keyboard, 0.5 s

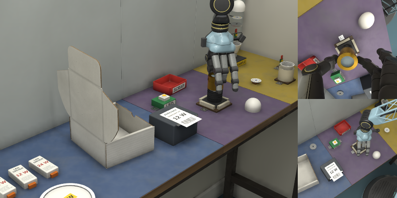R 252 706 1645, 0 100 -1, 28 -1 -96, 50, tips 0 -38 175, 30 95 176, 0 36 178, -30 94 176. Camera 820, 1 44 90, 100 -1 0

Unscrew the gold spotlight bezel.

> r1 q53 x15
